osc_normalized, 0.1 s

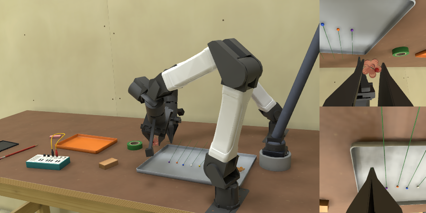R 383 19 43, -8 30 -95, -96 -29 -1, 0. L 352 183 97, 33 -62 -71, 94 27 20, 27. Camera -225 1087 483, 51 -83 -24, -86 -51 -5

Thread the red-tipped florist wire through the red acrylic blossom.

[0.011, 0.033, -0.019, 0.001, 0.002, 0.006, 1.00, -0.023, 0.030, -0.022, -0.029, 0.087, 0.009, 0.30]
